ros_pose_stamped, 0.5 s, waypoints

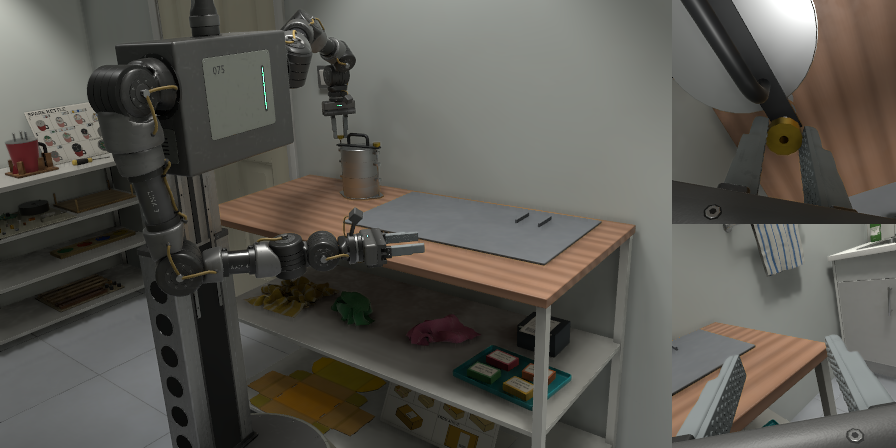R 476 138 932, 80 61 0, 61 -80 0, 64. L -158 819 1013, 0 0 -100, -71 -70 0, 26. Base. Camera 1097 -1075 1438, -54 78 -32, 83 55 -7
right_pose: {position: {x: 0.4755, y: 0.1375, z: 0.9322}, orientation: {x: -0.670, y: -0.225, z: -0.670, w: 0.227}}
right_gripper: {position: 0.0637}
left_pose: {position: {x: -0.1583, y: 0.8193, z: 1.0126}, orientation: {x: 0.923, y: -0.385, z: 0.002, w: 0.001}}
left_gripper: {position: 0.0256}
base: {forward: 0.0000, left: 0.0000, turn_left: 0.000}

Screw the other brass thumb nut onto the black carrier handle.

right_pose: {position: {x: 0.4757, y: 0.1370, z: 0.9320}, orientation: {x: -0.669, y: -0.225, z: -0.671, w: 0.227}}
left_pose: {position: {x: -0.1586, y: 0.8188, z: 0.9983}, orientation: {x: 0.923, y: -0.385, z: 0.001, w: 0.001}}
left_gripper: {position: 0.0111}
